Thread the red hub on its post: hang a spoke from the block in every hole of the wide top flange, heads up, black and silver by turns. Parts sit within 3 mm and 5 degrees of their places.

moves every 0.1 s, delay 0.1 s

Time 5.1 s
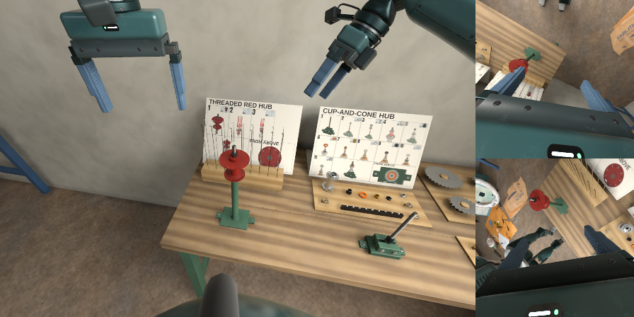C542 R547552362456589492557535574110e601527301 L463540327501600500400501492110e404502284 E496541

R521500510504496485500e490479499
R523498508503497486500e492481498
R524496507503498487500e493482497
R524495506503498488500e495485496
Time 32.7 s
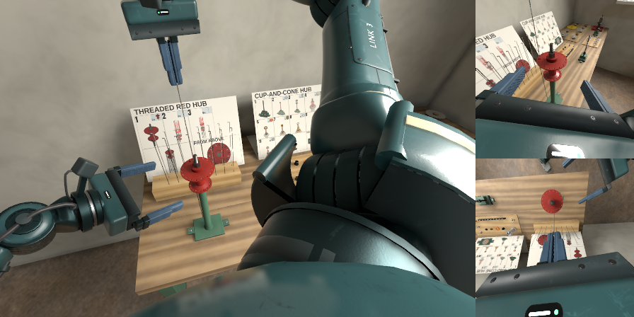C544 R471549349501600497409500458001e543510349 L461587323566534567564521426110e397556218 E445543

R501554500
R500554499
R500553499
R501552499
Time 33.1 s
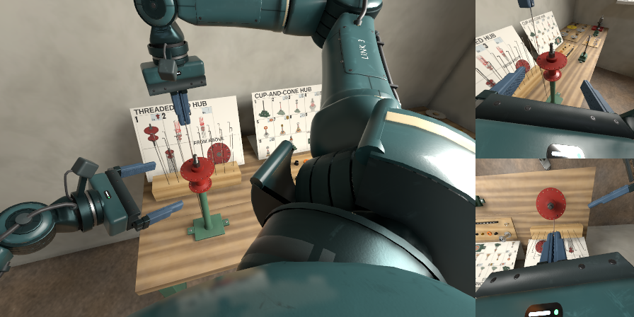C544 R471569349502600497409500458001e545516351 L461587323566534567564521426110e397556218 E445543

R501547500
R501539500
R500528500
R500518500e500510502
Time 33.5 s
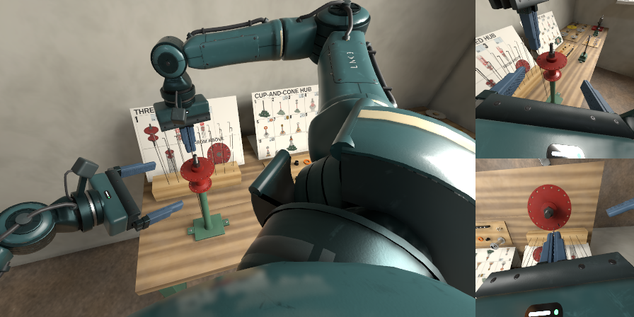C544 R472588349502600497409500458001e545523353 L461587323566534567564521426110e397556218 E445543

R500509500e501509502
Re501505501
hold
hold
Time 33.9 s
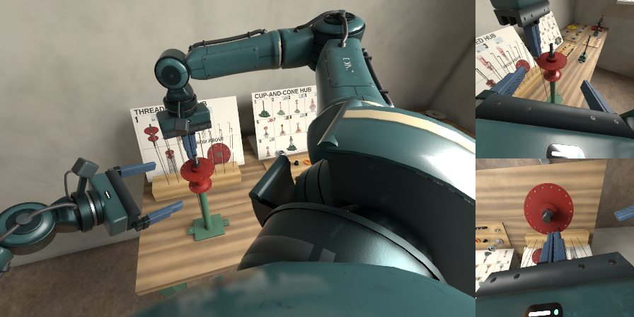C544 R472592349501600497409500458001e545526354 L461587323566534567564521426110e397556218 E445543

hold
R500499500500500500521
hold
R500500500
